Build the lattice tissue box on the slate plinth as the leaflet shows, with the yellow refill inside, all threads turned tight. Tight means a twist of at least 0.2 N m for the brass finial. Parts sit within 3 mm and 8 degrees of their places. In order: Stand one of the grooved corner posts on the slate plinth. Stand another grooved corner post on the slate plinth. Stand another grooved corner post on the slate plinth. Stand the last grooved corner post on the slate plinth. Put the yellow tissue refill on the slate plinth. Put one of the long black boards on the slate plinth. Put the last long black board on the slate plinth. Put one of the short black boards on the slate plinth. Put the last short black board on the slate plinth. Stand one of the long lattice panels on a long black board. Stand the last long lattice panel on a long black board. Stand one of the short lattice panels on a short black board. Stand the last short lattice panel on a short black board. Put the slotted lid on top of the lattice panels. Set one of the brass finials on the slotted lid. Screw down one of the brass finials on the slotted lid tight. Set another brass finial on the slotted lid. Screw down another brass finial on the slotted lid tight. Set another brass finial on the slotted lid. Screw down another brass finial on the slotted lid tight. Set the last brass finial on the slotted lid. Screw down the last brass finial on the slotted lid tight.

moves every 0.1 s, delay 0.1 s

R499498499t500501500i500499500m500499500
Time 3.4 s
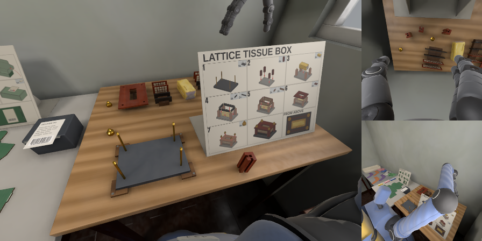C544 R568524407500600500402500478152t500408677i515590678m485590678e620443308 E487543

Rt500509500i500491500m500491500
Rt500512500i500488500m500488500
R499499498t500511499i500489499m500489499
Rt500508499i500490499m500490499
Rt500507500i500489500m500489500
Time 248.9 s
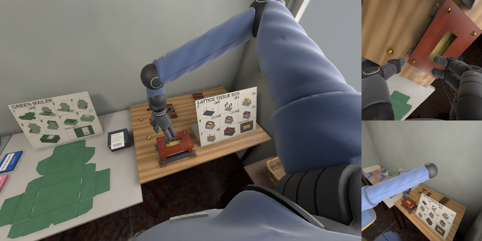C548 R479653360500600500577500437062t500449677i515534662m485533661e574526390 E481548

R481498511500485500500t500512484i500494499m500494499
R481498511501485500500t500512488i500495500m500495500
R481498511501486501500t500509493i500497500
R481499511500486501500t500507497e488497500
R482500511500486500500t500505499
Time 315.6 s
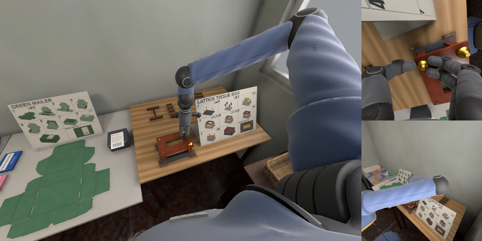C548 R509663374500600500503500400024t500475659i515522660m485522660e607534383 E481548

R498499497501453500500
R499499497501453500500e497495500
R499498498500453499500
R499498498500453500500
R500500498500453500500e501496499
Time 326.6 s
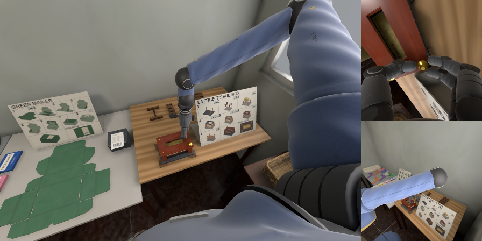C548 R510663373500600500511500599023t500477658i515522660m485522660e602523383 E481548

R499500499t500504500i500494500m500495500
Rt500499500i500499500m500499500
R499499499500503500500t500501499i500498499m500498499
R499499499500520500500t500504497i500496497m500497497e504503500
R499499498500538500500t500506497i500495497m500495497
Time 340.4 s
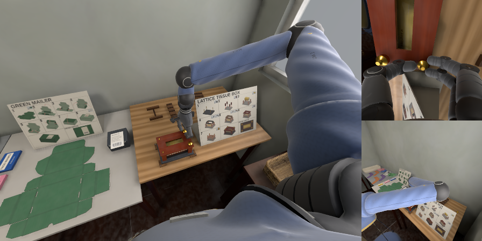C548 R510663373500600499461501592022t500476659i515521660m485520660e610542382 E481548

hold
hold
R499498498501488500500
R500498499501468500500
R500498500500457500500i500499500m500502500e502497499
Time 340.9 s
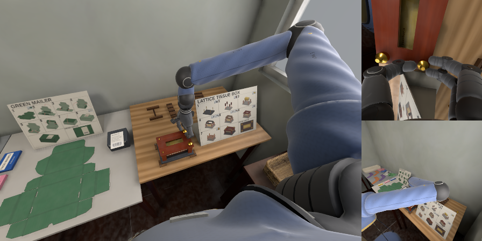C548 R510663373500600500448500586023t500476659i515524660m485521660e610542382 E481548

R500498500500455500500
R499497500500454500500e503496499
R499498500500454500500
R499498500500454500500e500495500
R499499500500454500500
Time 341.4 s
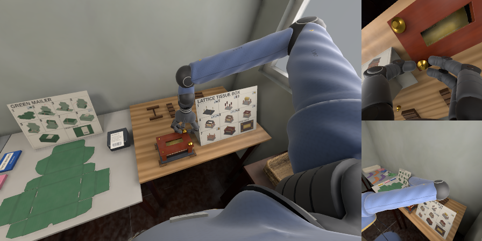C548 R510663374500600500401500515024t500476659i515523660m485522660e610539382 E481548

R499499500500454500500e502495499
R499499499500454500500
R499498500500454500500e500496500
R498498500500454500500
R498499499500454501500e501496499
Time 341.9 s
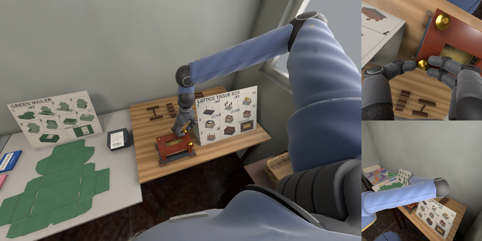C548 R510663374500600499426500432024t500476659i515523660m485523660e608537382 E481548

R498499498500455501500
R499498499501455500500e498495500
R499498499501454500500
R498498498500454500500
R498499498500454500500e498496500
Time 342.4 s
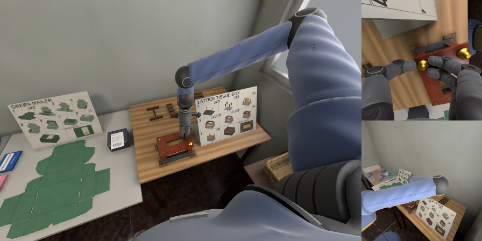C548 R509663374500600500506500400024t500476659i515523660m485523660e607534383 E481548

R498499498500453500500
R498499498500453500500e498495500
R499498498500453501500
R499498497500452501500e502494498
R500499497500453500500
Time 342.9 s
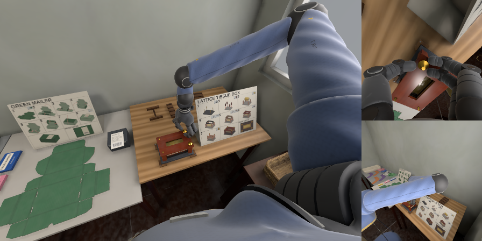C548 R509663374500600499583500444024t500476659i515523660m485523660e605530383 E481548

R499498498501454500500
R499498498500454500500e500495500
R500499497500454500500
R500499497500454501500e501495498
R500499498500454501500
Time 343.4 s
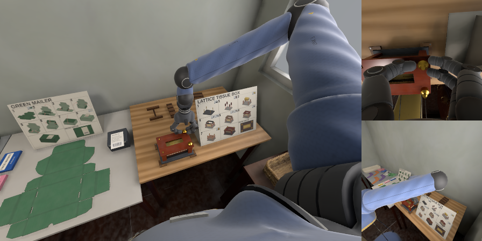C548 R509663373500600500596500529024t500476659i515523660m485523660e603527383 E481548

R501498498500454500500
R500498498500454500500e499495500
R500499498500454500500
R500499499501454500500e500493499
R501499499500462500500
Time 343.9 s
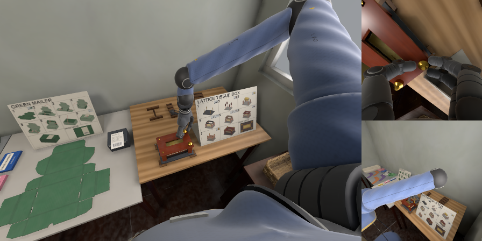C548 R509663373500600500537500593024t500476659i515523660m485523660e602523383 E481548

R500498499500480500500
hold
hold
R500499498500500500500t500503500i500497500m500497500
R500500498t500505500i500495500m500495500
Ri500495500m500495500
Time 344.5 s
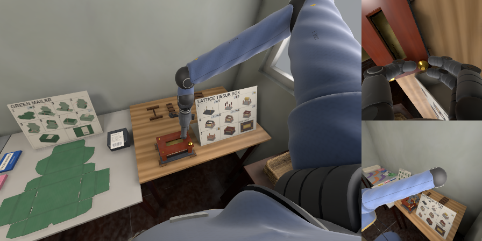C548 R510663373500600500511500599023t500477659i515523660m485522660e601521382 E481548

Rt500504500i500499500m500495500
Rt500498500i500501500m500495500
R499499499500504500500t500501499i500497499m500498499
R499499499500520500500t500508495i500491496m500493496
R499499498500537500500t500510494i500490495m500493495e505506500
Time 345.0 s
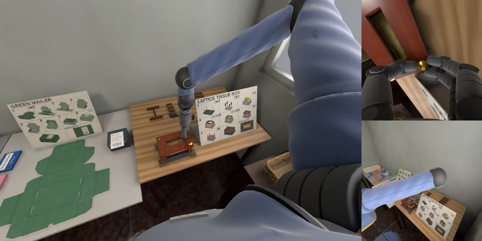C548 R510663373500600500513500599016t500479659i515520660m485517661e602522383 E481548

R498498498500545500500t500509495i500492496
R498498499500547500500t500510494i500490495m500492495
R498498499500546500500t500511493i500488494m500490494e505507499
R498498499500546500500t500513493i500487494m500488494
R499498499500546500500t500516491i500485492m500486492
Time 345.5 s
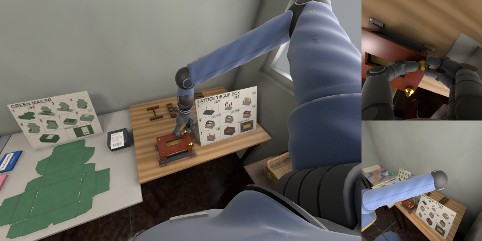C548 R509663373500600500581500558014t500481657i515519660m485516660e603525383 E481548

R499498500500546500500e504507500
R499498500500546500500
R499498500500547500500t500515491
R500498500500546500500e505507499
R500498500500546500500
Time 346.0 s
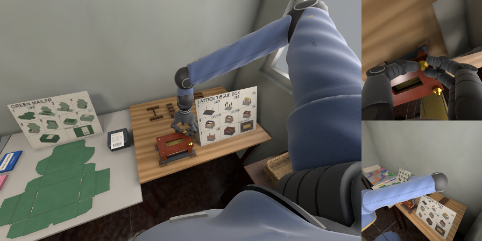C548 R509663373500600500596500473013t500482657i515518660m485516660e604529383 E481548

R500498500500546500500e508507498
R501498500500547500500
R501498500500547500500e508507498
R501498500500546500500
R501498499500546500500e505506499
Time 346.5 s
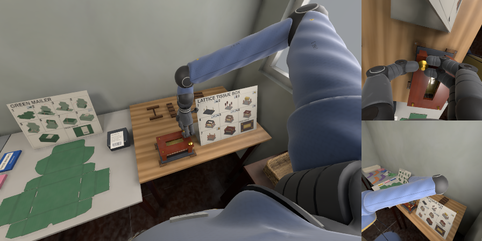C548 R509663374500600500539500408013t500482657i515518660m485516660e606531383 E481548

R501498499501537500500
R500498499501519500500
hold
hold
R500498499500520500500
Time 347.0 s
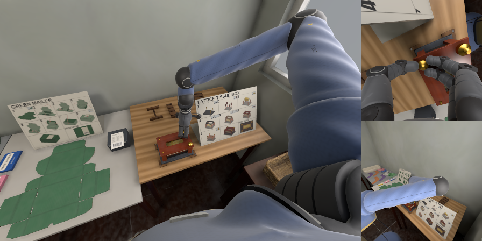C548 R509664374500600500487500401013t500482657i515518660m485516660e607534383 E481548

R501498499500540500500e505506498
R501498499501546500500
R501498498501547499500
R501498498500548499500e504505499
R501498498500547500500
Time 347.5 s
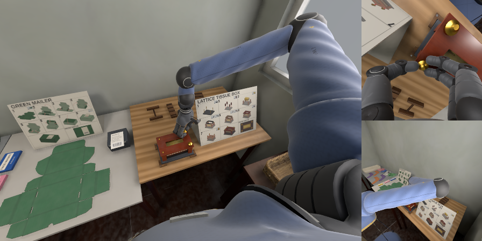C548 R510664374500600500429500430013t500482657i515518660m485517660e609537382 E481548

R500498499500548500500t500514492m500483490e506506498
R499498499500548499500t500516492i500486492m500480489
R499499500500546499500i500489494m500478488e502505500
R499500500500531500500t500515493i500492496
R499500501500512500500
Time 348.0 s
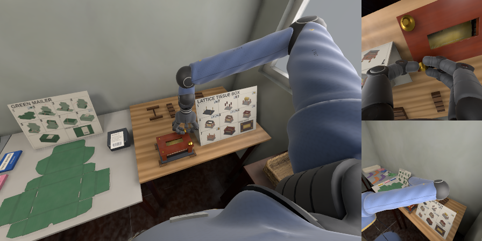C548 R510663374500600500401500512010t500483657i515510657m485520661e610539383 E481548

R500501501i500495498m500477487
hold
Rt500513494i500496499m500480489
Rt500505498i500498500m500491496
Rt500499500i500501500m500501500
Rt500498500i500502500m500502500
Rt500496500i500504500m500503500
Rt500495501i500505501m500504500
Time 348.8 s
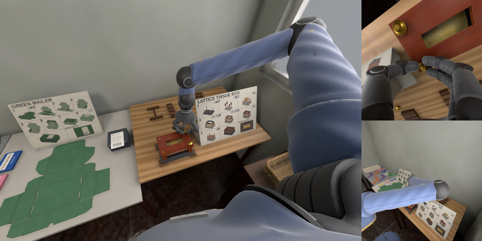C548 R510663374500600500403500522011t500482657i515510656m485522662e610539383 E481548

Rt500493501i500513503m500505499
R499499501t500495501i500517504m500505499
Ri500519506
Rm500498499
Ri500501501
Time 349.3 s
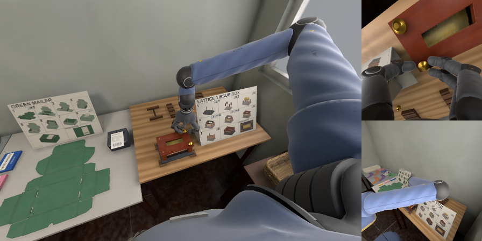C548 R510663374500600500403500523029t500475658i515524659m485527661e610539382 E481548

Ri500496500
hold
R500494498
R500488499
R499484499
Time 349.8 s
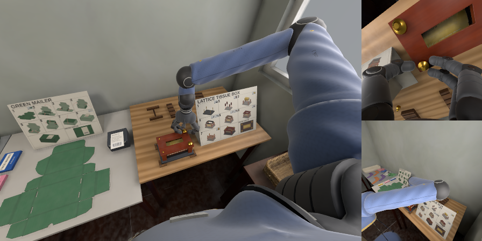C548 R510662373500600500403500523028t500474658i515525660m485525660e610539382 E481548

R499483499
R496482503e499482498
R491484509500498500500e489474500
R481491520500495500500e481480504
R473499531500493500500
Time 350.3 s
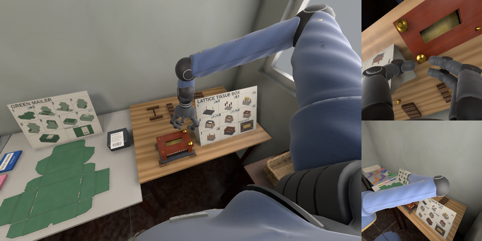C548 R508654376499600500402499521028t500474658i515524660m485525660e609530382 E481548

R471506540500488500500
R474509548500482500500e472505510
R486513549501477500500e480504507
R499515548501472501500e491510504
R513516544501468501500e504515501
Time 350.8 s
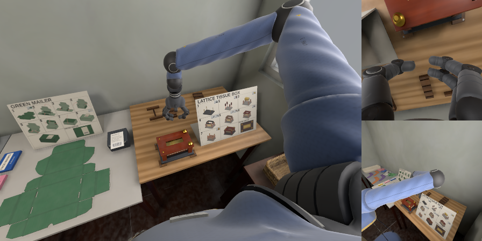C548 R496658399500600499400500493028t500474658i515524660m485525660e594529386 E481548

R523516543502467501500e509511499
R531515542502466501500e512505497
R537512541502465501500e516501495
R542510538501465500500e518499494
R543508534501465500500e514498495
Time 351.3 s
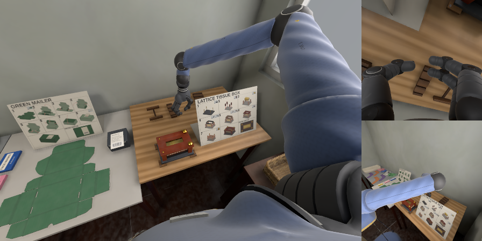C548 R509667423499600499424499435028t500474658i515524660m485525660e599532385 E481548

R543507530501465500500e514498495
R543507527502465500500e513497495
R541507523502465500500
R540507519501466500500
R539508516501466500500e517512495
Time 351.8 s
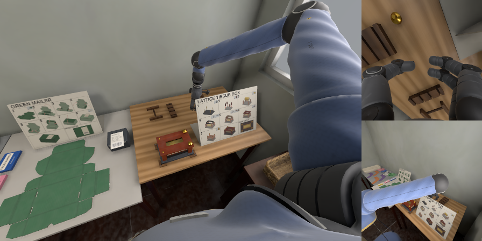C548 R532672441500600499482499402028t500474658i515524660m485525660e606529382 E481548

R537509515501466500500e523524494
R536509512501468500500e525530493
R532508510501471500500e522527493
R525506507501476500500e514522495
R516503505501483499500e509518497
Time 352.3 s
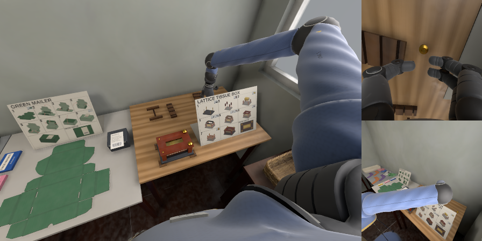C548 R553678449499600499543500410028t500474658i515524660m485525660e619540378 E481548

R509501502501491499500e503510499
R504499500500497500500
R500498499500499500500
hold
hold
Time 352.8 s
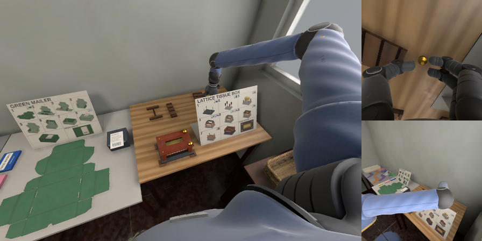C548 R558678451499600500558500418028t500474658i515524660m485525660e622542377 E481548

hold
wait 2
R498504498e494502504
R498510498
R498513499
R499514498501500499500
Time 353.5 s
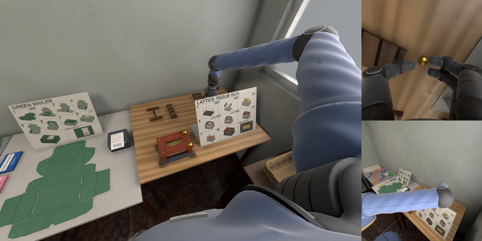C548 R557683451499600500558500418028t500474658i515524660m485525660e620545378 E481548

R499510499
R501513498t500498502
R501513498t500498503
Rt500497504
hold
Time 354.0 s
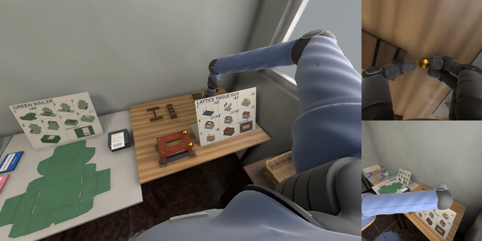C548 R557686453498600504558504418026t500476656i515524660m485525660e621547379 E481548

Rt500496504
R501510497t500503503i500495499m500496500
R501506497t500504502m500495500
R501502497t500504502i500495500m500495500
R502502496t500504501i500495500m500495500
